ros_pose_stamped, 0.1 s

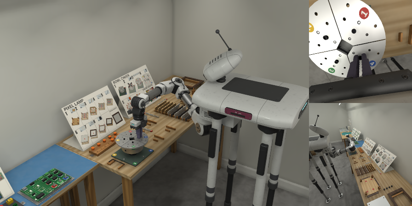R 578 205 986, 0 1 -100, 1 -100 -1, 8. Base. Camera -488 1559 2063, 51 -73 -45, -82 -57 -2
pose: {position: {x: 0.5777, y: 0.2052, z: 0.9860}, orientation: {x: -1.000, y: -0.003, z: 0.002, w: 0.003}}
gripper: {position: 0.0083}
base: {forward: 0.0000, left: 0.0000, turn_left: 0.000}

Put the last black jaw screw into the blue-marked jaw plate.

pose: {position: {x: 0.5790, y: 0.2060, z: 0.9849}, orientation: {x: -0.964, y: 0.266, z: 0.001, w: 0.003}}
gripper: {position: 0.0001}
